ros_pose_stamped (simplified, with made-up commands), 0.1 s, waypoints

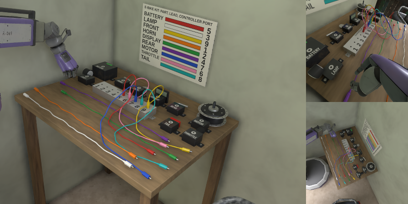R 559 302 79, 24 45 -86, 24 -89 -40, 6, tips 15 30 122, 15 66 123, 6 36 87, -9 31 79, -18 32 70. Base. Camera -42 -892 663, 61 63 -48, 75 -66 9
pose: {position: {x: 0.5589, y: 0.3024, z: 0.0791}, orientation: {x: -0.960, y: -0.090, z: -0.147, w: 0.221}}
gripper: {position: 0.0056}
thumb: {thumb_x: 0.0149, thumb_y: 0.0304, thumb_z: 0.1220}
index: {index_x: 0.0152, index_y: 0.0656, index_z: 0.1227}
middle: {middle_x: 0.0063, middle_y: 0.0363, middle_z: 0.0870}
ring: {ring_x: -0.0091, ring_y: 0.0313, ring_z: 0.0788}
little: {little_x: -0.0181, little_y: 0.0320, little_z: 0.0704}
base: {forward: 0.0000, left: 0.0000, turn_left: 0.000}

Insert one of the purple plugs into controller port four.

pose: {position: {x: 0.5565, y: 0.3065, z: 0.0859}, orientation: {x: -0.964, y: 0.059, z: -0.029, w: 0.258}}
gripper: {position: 0.0050}
thumb: {thumb_x: 0.0149, thumb_y: 0.0302, thumb_z: 0.1225}
index: {index_x: 0.0151, index_y: 0.0654, index_z: 0.1230}
middle: {middle_x: 0.0061, middle_y: 0.0363, middle_z: 0.0867}
ring: {ring_x: -0.0092, ring_y: 0.0312, ring_z: 0.0782}
little: {little_x: -0.0176, little_y: 0.0323, little_z: 0.0710}
base: {forward: 0.0002, left: 0.0007, turn_left: 0.000}
